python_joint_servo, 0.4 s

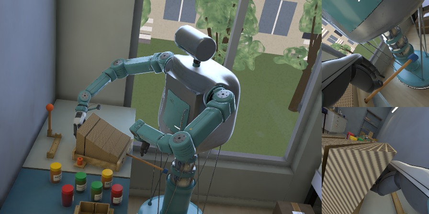R joints 61 53 -82 73 133 -32 -59, 533 -250 833, 0 33 -94, 72 66 23, 0, tips 15 41 124, 21 51 125, 4 50 125. L joints 73 22 -98 102 98 -60 -69, 293 3 850, 3 -2 -100, 77 64 1, 15, tips 15 -32 124, 21 -62 125, 4 -62 125. Torso joints 331. Base. Camera 1153 1295 1941, -51 -72 -46, -85 51 14
right.servo_j([1.061, 0.922, -1.428, 1.281, 2.321, -0.556, -1.031])
right.gripper.move(0.000)
right.move_thumb(0.015, 0.041, 0.124)
right.move_index(0.021, 0.051, 0.125)
right.move_middle(0.004, 0.050, 0.125)
left.servo_j([1.276, 0.387, -1.714, 1.786, 1.718, -1.047, -1.207])
left.gripper.move(0.015)
left.move_thumb(0.015, -0.032, 0.124)
left.move_index(0.021, -0.062, 0.125)
left.move_middle(0.004, -0.062, 0.125)
torso.move(0.331)
base.move(0.000, 0.000, 0.000)

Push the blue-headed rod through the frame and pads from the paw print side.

right.servo_j([1.062, 0.922, -1.429, 1.283, 2.320, -0.555, -1.030])
right.move_thumb(0.015, 0.045, 0.123)
right.move_index(0.021, 0.049, 0.125)
right.move_middle(0.004, 0.049, 0.125)
left.servo_j([1.264, 0.597, -1.803, 2.121, 1.593, -1.052, -1.259])
left.gripper.move(0.040)
left.move_thumb(0.015, -0.019, 0.125)
left.move_index(0.021, -0.074, 0.126)
left.move_middle(0.004, -0.074, 0.125)
